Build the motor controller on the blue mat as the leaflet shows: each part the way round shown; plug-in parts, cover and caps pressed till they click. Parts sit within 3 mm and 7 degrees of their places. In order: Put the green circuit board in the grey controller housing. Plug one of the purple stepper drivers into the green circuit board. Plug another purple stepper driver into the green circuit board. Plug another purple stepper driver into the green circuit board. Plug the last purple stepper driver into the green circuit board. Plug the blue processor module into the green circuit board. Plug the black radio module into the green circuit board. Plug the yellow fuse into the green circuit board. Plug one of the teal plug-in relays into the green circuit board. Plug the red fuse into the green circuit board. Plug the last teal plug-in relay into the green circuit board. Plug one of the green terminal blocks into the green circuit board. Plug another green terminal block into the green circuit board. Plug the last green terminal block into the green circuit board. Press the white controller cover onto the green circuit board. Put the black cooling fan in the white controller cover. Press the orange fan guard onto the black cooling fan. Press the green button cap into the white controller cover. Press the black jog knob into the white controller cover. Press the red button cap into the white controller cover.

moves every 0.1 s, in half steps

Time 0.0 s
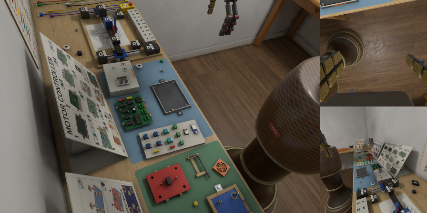C554 R574625450501600500471500596132e627480402

R504496498500500500460
R493496490500500500460
R481496478500498500460
R458496455500494500500
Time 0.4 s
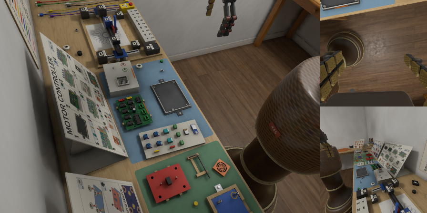C554 R571625447501600500470500595124e626480401

R437498432501490502460
R418498414501486502460
R410498407498484501460
R406496404498482501460
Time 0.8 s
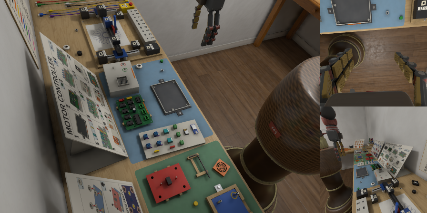C554 R554625430501600500461500592089e619481394

R406498404498480501460
R406502404499478503460
R407506406499478503460
R409514405499476503460
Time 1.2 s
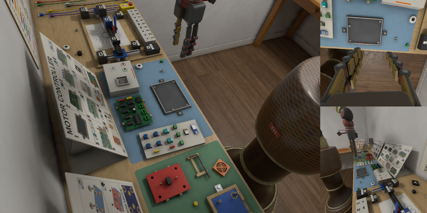C554 R534626411501600501447500585052e608485387

R409520405499476503500
R409530405496476502500
R411536409496478502500
R415550413499478503500
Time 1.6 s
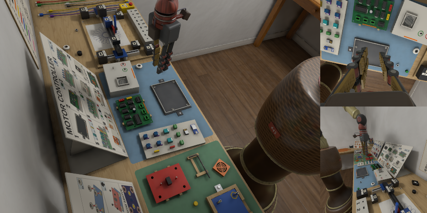C554 R515633392502600500434501575026e594494379

R419564418499478503500
R432580427499480503500
R443592442499482503500
R459596457499484503500
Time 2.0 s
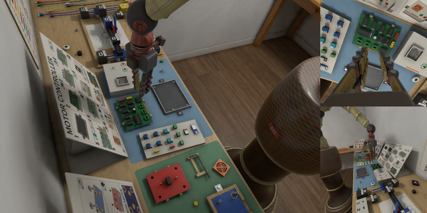C554 R501651378502600501424501565026e580510372

R473592470499486503500
R486580484500490504500
R495566494500492504500
R501548497499494503500
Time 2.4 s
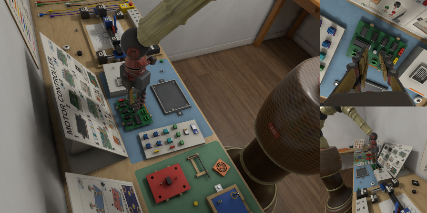C554 R497667375501600501420500560026e572522370

R502534499
R502520499
hold
hold
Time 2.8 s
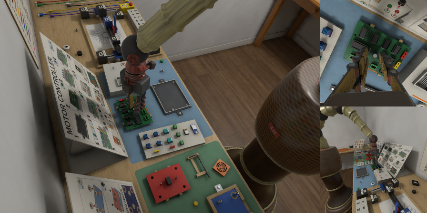C554 R497671375500600500419500559026e571526371

hold
hold
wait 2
R504492498
hold
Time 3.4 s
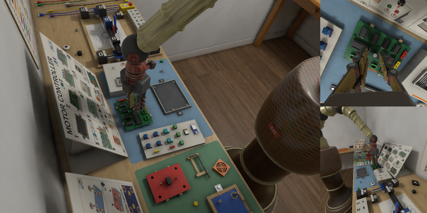C554 R497671375500600500419500559026e571526371

hold
hold
hold
R501504502
R500510504
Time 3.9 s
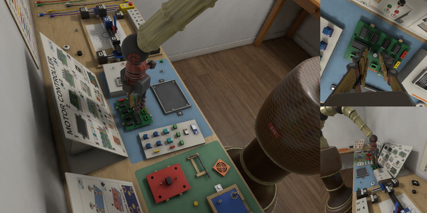C554 R497671375500600500419500559026e571526371

R500516504
R501514502500500500481
R504510498
R504502498
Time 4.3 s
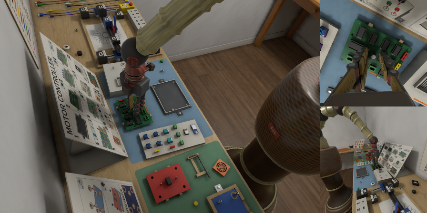C554 R497675376501600500419500559026e569529371

R504498498
hold
hold
R502496499
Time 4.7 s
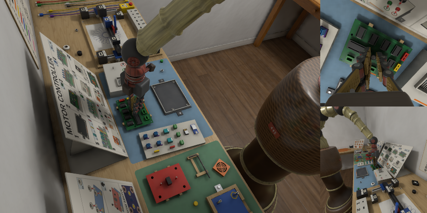C554 R497675376500600500419500559012e569529371

hold
hold
R504482498
R506468499
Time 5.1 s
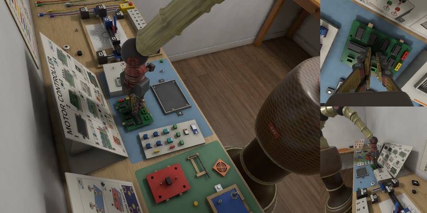C554 R497674376501600500419500559010e570529371

R520452511
R545450526
R567462542
R585480552500500500500
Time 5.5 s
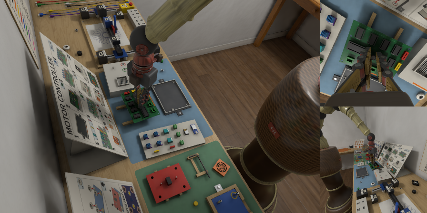C554 R504666381500600500419500559010e576519374

R591494556
R588498555
R584502550
R575506545
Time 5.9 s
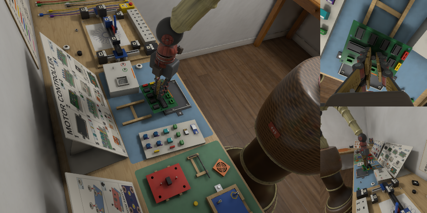C554 R522666392499600500419500559010e583511381

R559512535
R545520526
R525524513
R513522505
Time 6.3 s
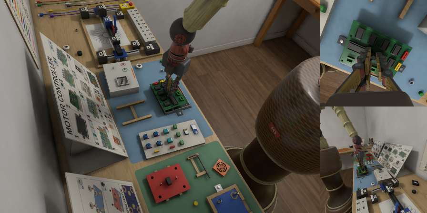C554 R532670398500600500419500559010e585512385

R504510500
hold
hold
hold
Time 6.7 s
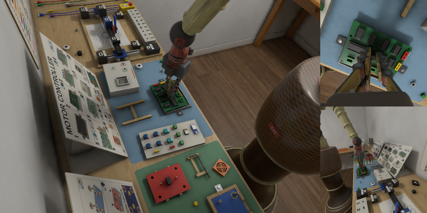C554 R532672398500600500419500559010e584513385

R512498508500506500500
R519502513500508500500
R518502510500506500500
hold
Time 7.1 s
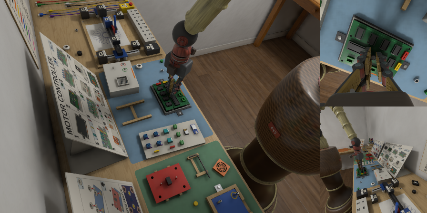C554 R535673400500600500422500562010e585513387

hold
R501498497
R502502499
R503502501
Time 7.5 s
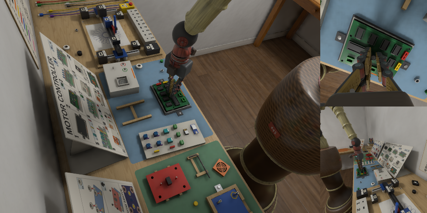C554 R535673400500600500422500562010e585513387

R504504500
R504504498
R504506498
R504504498
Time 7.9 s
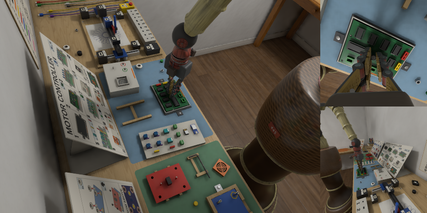C554 R535675400500600500422500562010e584514387

R504502498
hold
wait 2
R504496498500500500510
hold
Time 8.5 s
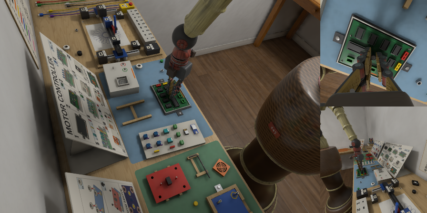C554 R535676400500600500422500562010e584515387

hold
hold
hold
hold
